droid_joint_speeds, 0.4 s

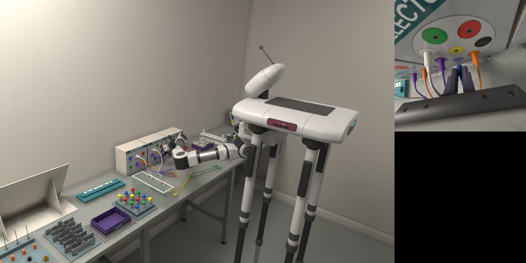R joints -49 77 94 104 146 80 130, 873 21 72, 64 25 -73, -3 -94 -34, 11. Torso joints 673. Base. Camera -394 1360 966, 54 -76 -35, -80 -60 6

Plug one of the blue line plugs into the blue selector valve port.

[-0.01, -0.05, 0.04, -0.05, 0.05, -0.06, 0.00, 1.00, 0.003, 0.000, 0.000, 0.000]
